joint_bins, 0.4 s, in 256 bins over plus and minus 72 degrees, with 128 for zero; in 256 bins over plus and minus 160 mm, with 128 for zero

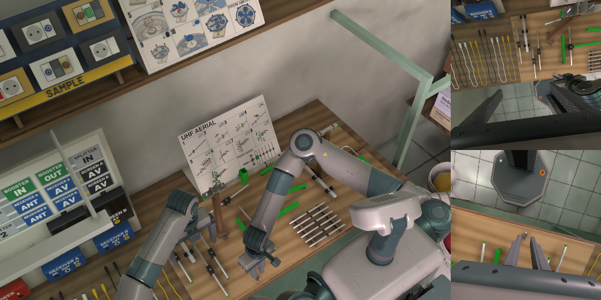R joints 96 -13 -118 105 -92 61 -69, 378 164 73, 0 -1 -100, -11 99 -1, 23. L joints 120 68 -97 127 111 -100 59, 433 360 368, 0 0 -100, 0 -100 0, 128. Torso joints 755. Base. Camera -242 569 1666, 57 -30 -77, -53 -85 -6

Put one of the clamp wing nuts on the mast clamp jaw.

125 128 126 126 125 127 128 47 128 128 128 128 128 128 128 255 127 128 128 128
